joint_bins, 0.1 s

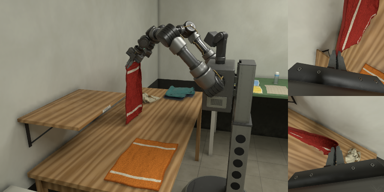R joints 141 8 -122 84 -61 17 -55, 655 -109 440, 60 1 -80, 53 -75 39, 4. L joints 141 10 -120 85 -64 16 75, 650 127 441, 60 1 -80, -80 -1 -60, 3. Torso joints 693. Base. Camera -24 1668 765, 32 -89 -31, -94 -34 -2

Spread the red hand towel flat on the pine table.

128 130 130 135 127 128 131 6 129 130 128 135 129 129 133 12 128 128 128 128
